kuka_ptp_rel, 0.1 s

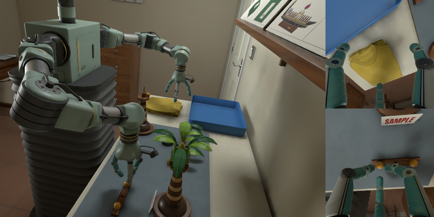R joints 88 59 -114 121 -129 81 -14, 390 -297 71, 0 -1 -100, -55 -83 1, 28, tips 0 -22 146, 19 11 146, -19 11 147. L joints 79 60 -86 101 -129 103 -82, 480 362 140, 0 0 -100, 0 -100 0, 142, tips 0 82 147, 71 -41 147, -71 -41 147. Torso joints 435. Base. Camera 570 -909 648, -12 89 -43, 98 18 10

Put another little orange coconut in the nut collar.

R: PTP_REL {A1 -1.06, A2 -0.38, A3 -0.02, A4 -0.76, A5 -0.47, A6 -0.83, A7 0.32}
R: GRIP(28.4)
